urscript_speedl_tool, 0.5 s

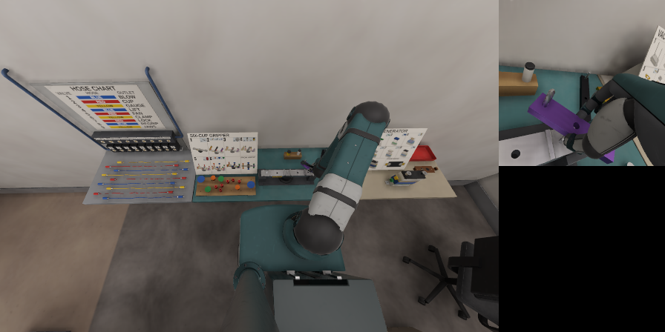R 384 914 471, -13 98 13, 69 0 72, 13, tips 15 28 124, 16 67 125, 7 44 63. Head 0 62. Camera 1037, 0 88 47, 100 0 0

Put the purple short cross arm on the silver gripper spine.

speedl(in_tool([-0.006, -0.004, 0.023, 0.00, 0.00, 0.00]), a=5)
rq_move(254)
set_thumb([0.000, 0.000, 0.000])
set_index([0.000, 0.000, 0.000])
set_middle([0.000, 0.000, 0.000])
set_head([0.00, 0.00])
